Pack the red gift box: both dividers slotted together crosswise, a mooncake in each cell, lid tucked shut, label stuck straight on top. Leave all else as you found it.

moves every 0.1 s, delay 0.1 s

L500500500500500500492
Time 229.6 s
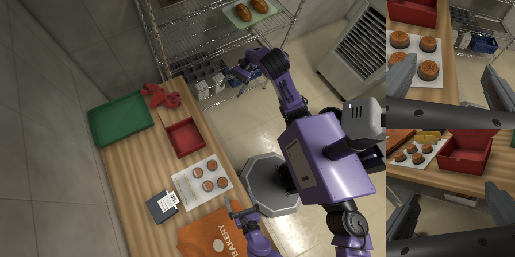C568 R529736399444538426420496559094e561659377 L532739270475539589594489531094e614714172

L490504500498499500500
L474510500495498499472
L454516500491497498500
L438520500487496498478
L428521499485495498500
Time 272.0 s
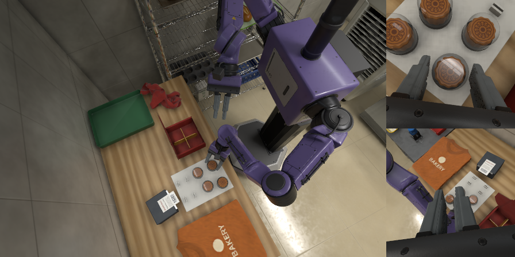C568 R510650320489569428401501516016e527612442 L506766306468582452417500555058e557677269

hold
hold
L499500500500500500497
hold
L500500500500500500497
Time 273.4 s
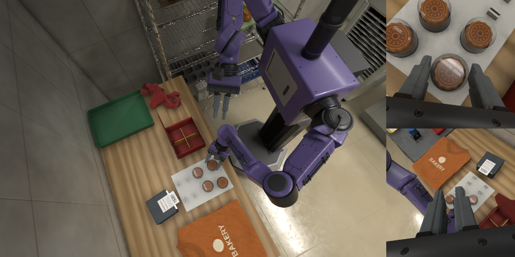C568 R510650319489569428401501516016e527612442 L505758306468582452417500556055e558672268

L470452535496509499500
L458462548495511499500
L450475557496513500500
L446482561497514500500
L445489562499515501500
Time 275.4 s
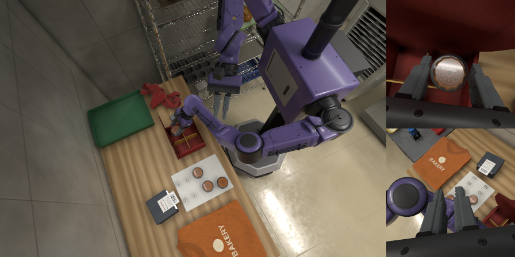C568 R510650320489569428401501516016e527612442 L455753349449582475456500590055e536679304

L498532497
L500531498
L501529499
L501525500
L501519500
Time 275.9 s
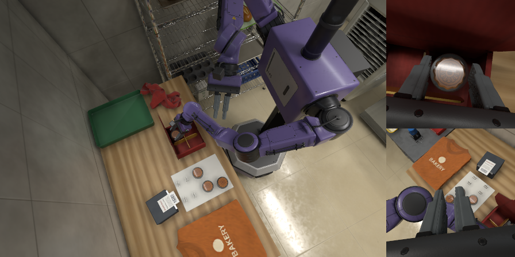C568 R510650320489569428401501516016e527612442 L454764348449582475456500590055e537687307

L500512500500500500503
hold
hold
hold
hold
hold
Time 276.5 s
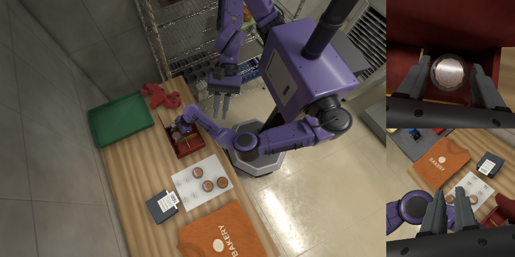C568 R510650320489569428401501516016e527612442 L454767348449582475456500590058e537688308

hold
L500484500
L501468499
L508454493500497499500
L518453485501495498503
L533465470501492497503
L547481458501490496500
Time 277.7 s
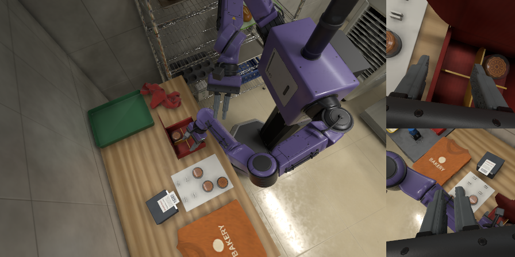C568 R510650319489569428401501516016e527612442 L483751323456585469442500581064e550672276

L561501444499492499500e550494450
L561500443499493500500
L560498442499493500500
L559499442499493501500
L555500444499492501500
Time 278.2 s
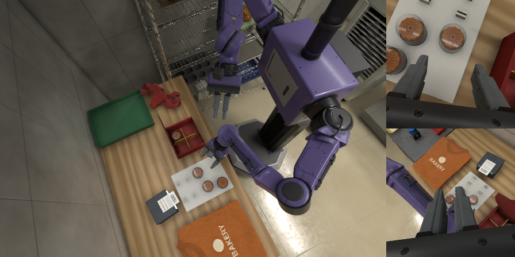C568 R510650320489569428401501516016e527613442 L505751303459584465435500576064e573670258

L545505452498492502500
L533509462497493503500
L519508477497495502500
L509505488
hold
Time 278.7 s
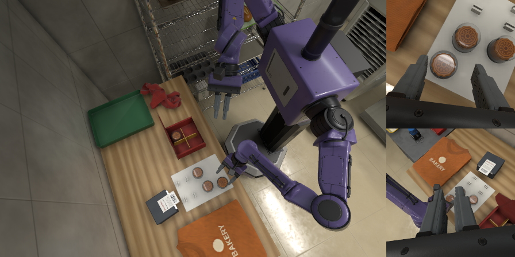C568 R511650319489569428401501516016e527613442 L520753287460582459428500570064e590671252

L501501499500499500500
hold
hold
hold
L497513497500500500497
L495525495
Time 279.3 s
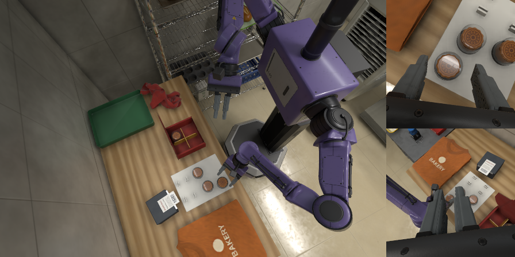C568 R511650320489569428401501516016e527612442 L520753287460582459428500569064e590671252

L493535493
L494535492
L496527494
L498516496
L499507499500500500497
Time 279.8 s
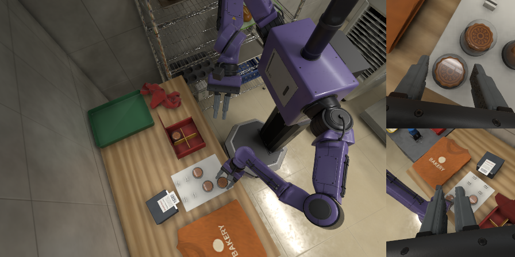C568 R510650319489569428401501516016e527612442 L518766284460582459428500569061e586675253

hold
hold
L500500500500500500497
hold
L500500500500500500497
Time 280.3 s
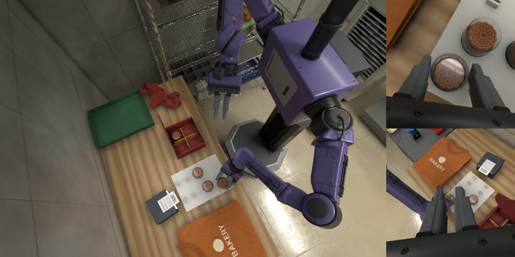C568 R510650320489569428401501516016e527612442 L518766284460582458428500569055e585675253

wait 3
L500484500
L499469502499501500500
L495456512495503502500
L491454526490504503500
L484460544488506503500
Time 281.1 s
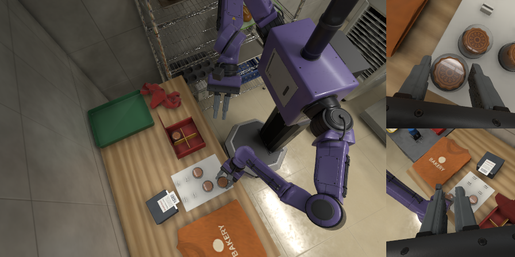C568 R511650319489569428401501516016e527613442 L517755287458580456429502571055e585671253

L477468558489506503500
L472477566492506502500e429490541
L469482570495506502500
L467485571497507501500
L465486571498507501500
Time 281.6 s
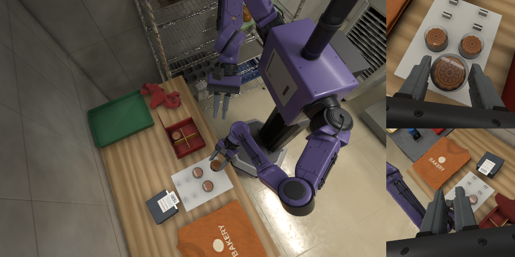C568 R510650320489569428401501516016e527612442 L507746309453573451435508575055e558667268

L462488570500507500500
L459491569501507500500
L456494568503508499500
L454496566505509498500
L453502564507510497500
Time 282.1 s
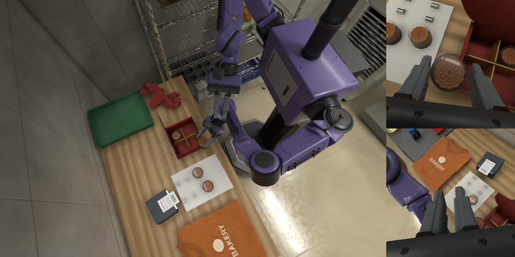C568 R510650320489569428401501516016e527612442 L490742336449573456442509581055e541669289

L454507559509511496500
L461516546510510495500
L471521532510510496500
L483518517507507497500
hold
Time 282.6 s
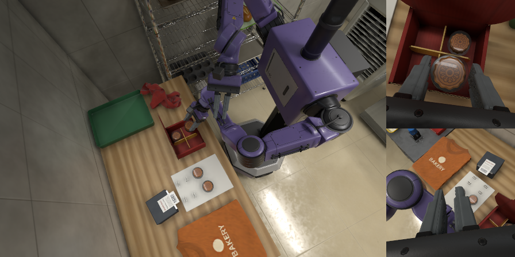C568 R510650320489569428401501516016e527612442 L474746356449581471454502589055e537678300

hold
hold
hold
hold
L500510500
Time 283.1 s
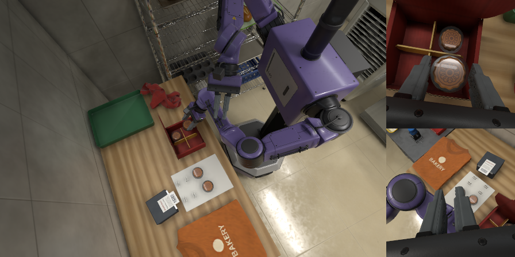C568 R510650320489569428401501516016e527612442 L472748357449582475456500590055e537679299

L500520501
L501529501
L501532501
L500531500
L500530500
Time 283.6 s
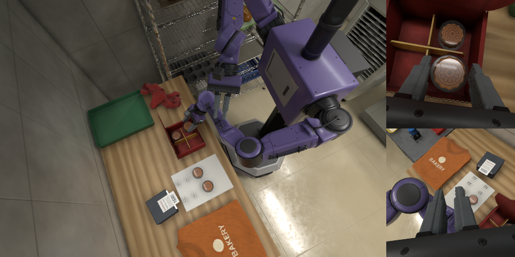C568 R510650320489569428401501516016e527612442 L472757357449582474456500590055e538685301

L501527500
L501523500
L500517500
L500511500500500500503
hold
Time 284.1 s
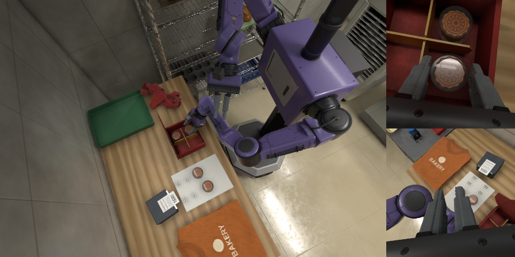C568 R510650320489569428401501516016e527612442 L472767357449582474456500590058e538690303

hold
hold
hold
L500484500
L501468499501500500500
L502453493502499499500
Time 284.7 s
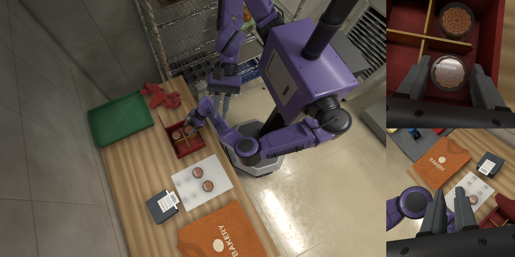C568 R510650320489569428401501516016e527612442 L472764357448582475456500590058e538688302

L506451483503497498503
L512462463504496497500
L517478445504495497500
L521492430504495498500e532494438
L522498424502495499500e538497439
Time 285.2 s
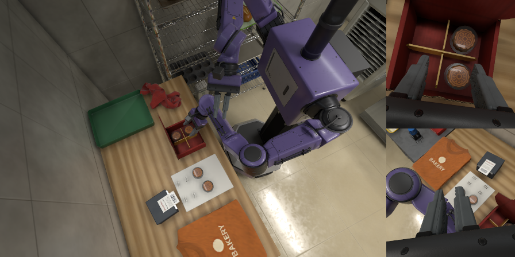C568 R510650320489569428401501516016e527612442 L476751345452584476452497588061e544680286

L523500422501495499500
L523500422499495500503
L521500423498494500500
L519501426497494501500
L513506438496494502500
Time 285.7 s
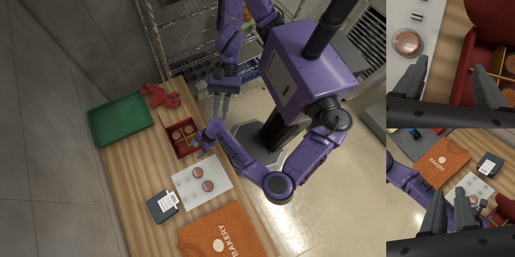C568 R510650320489569428401501516016e527612442 L487750311453584473445497584064e563678265

L507510452495494502500
L503510471
L501506486497497501500
hold
L500501499
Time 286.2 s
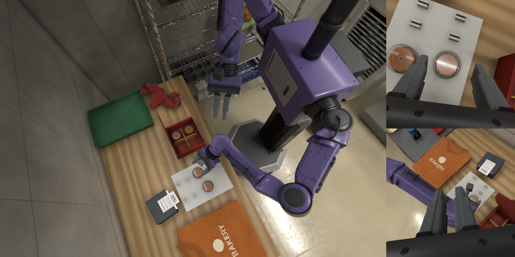C568 R510650320489569428401501516016e527612442 L489753299454582467441499581064e569678261

hold
hold
L497513498500500500497
L493525496
L491535494500500500497
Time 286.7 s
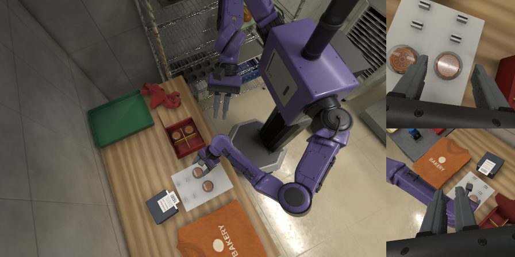C568 R511650320489569428401501516016e527612442 L488756298453582466441500580061e568679261

L491535494
L494526496
L496516498
hold
hold
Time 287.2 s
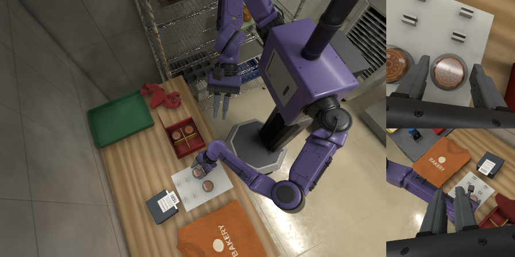C568 R510650320489569428401501516016e527612442 L485766297454582466440500580059e566684264

hold
L500500500500500500497
hold
hold
L500500500500500500497
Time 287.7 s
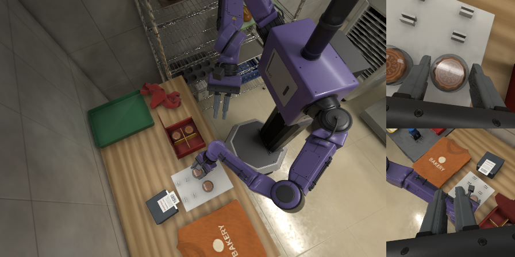C568 R510650320489569428401501516016e527612442 L485766297453582466441500580055e566684264

hold
L500500500500500500497
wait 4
L501486500
L500471501
L496455507500502500500
L492449516501504500500e499480498
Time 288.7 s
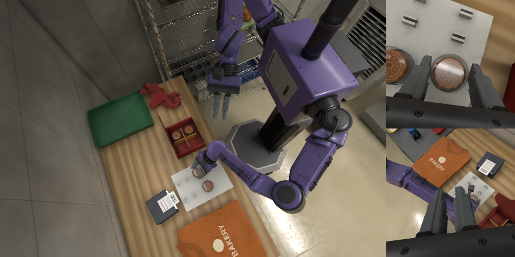C568 R510650319489569428401501516016e527612442 L485761297453582466441500580055e566681262

L485454532501506500500e488485507
L479464548501507501500
L474475560500507501500
L472483566500507501500
L472491566500507500500
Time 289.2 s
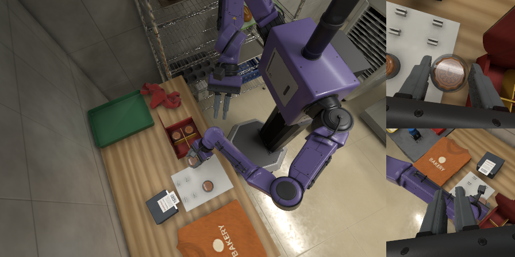C568 R510650319489569428401501516016e527612442 L477745315450582471448499586055e556676270

L474498563500507499500
L476506549499506499500
L480513533499505500500
L487512517
L493508507
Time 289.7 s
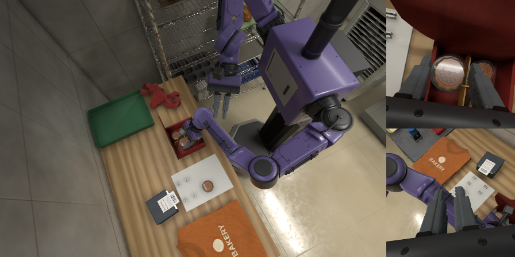C568 R510650320489569428401501516016e527612442 L467747333449582474455500589055e545678284

hold
L500501500
hold
hold
L493507495
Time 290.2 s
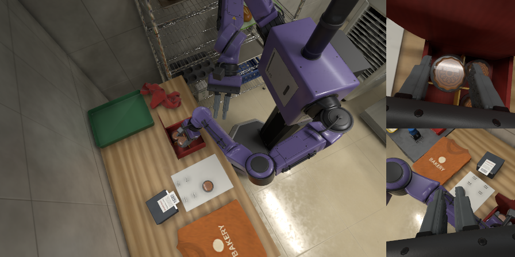C568 R510650320489569428401501516016e527612442 L466748334448582475456500590055e545679285

L487515491
L487523492
L491526496
L495524504
L495518510500500500500
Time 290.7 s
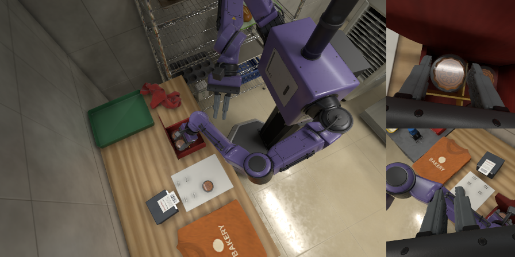C568 R510650319489569428401501516016e527612442 L462756331448582474455500589055e544684287

L494513514
L494510513
L498507505
L503504496
L504507492
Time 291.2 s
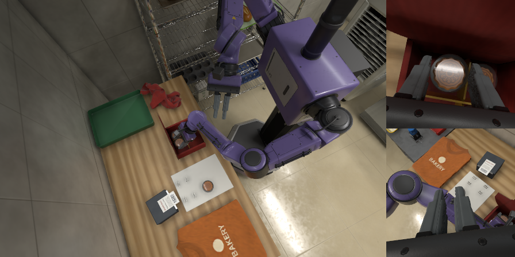C568 R510650320489569428401501516016e527612442 L461761335449582474455500590055e542687291

L504513492
L502518495
L501518498
L501514500
L500509500500500500504
